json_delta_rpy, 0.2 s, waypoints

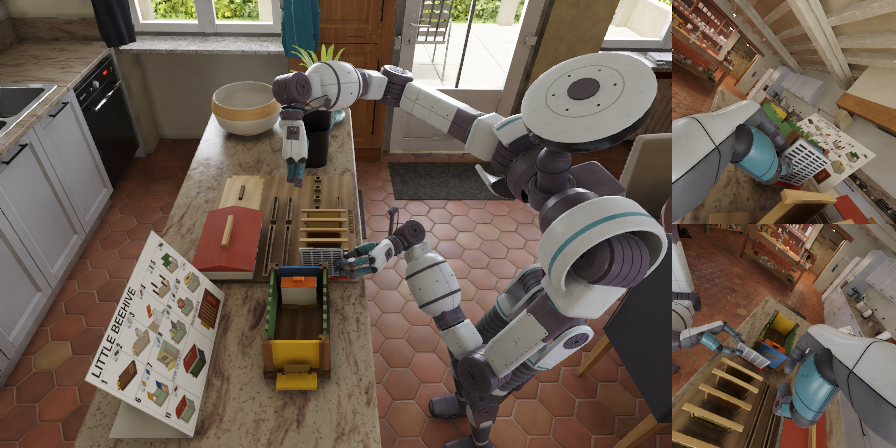R 663 -249 1258, 0 0 -100, 17 99 0, 9, tips 24 37 133, 26 79 135, 9 54 93. L 564 -94 1064, 98 -6 -20, -11 -97 -22, 0, tips 22 -45 153, 30 -64 154, 6 -64 154. Base. Camera 712 767 1986, -12 -74 -66, -99 14 2

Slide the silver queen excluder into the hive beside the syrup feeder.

{"right": {"position": {"x": 0.4, "y": 0.2, "z": -0.6}, "thumb": {"thumb_x": -0.1, "thumb_y": 0.2, "thumb_z": 0.1}, "index": {"index_x": 0.0, "index_y": -0.2, "index_z": -0.2}, "middle": {"middle_x": 0.0, "middle_y": -0.2, "middle_z": -0.1}}, "left": {"position": {"x": 0.6, "y": -0.7, "z": 55.1}, "rotation": {"roll": 0.0, "pitch": -0.2, "yaw": 0.1}, "thumb": {"thumb_x": 0.0, "thumb_y": -10.4, "thumb_z": -3.2}, "index": {"index_x": -0.3, "index_y": 6.5, "index_z": -2.5}, "middle": {"middle_x": 0.3, "middle_y": 4.0, "middle_z": -1.8}}}
